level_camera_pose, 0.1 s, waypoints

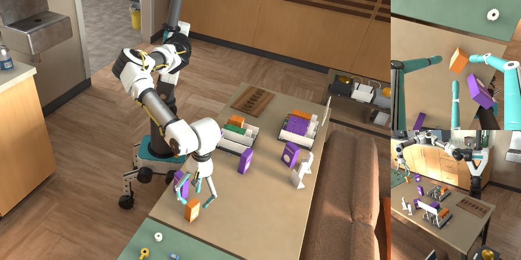R 73 874 711, 0 100 1, -75 0 66, 63, tips 0 -38 199, 33 19 200, -32 19 199. Base. Camera 1781, 5 63 78, 100 -8 0
R518719428500600501425500566063t500500500i500500500m500500500 B500500500

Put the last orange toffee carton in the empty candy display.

R518720427500600500425500566063t500501500i500500499
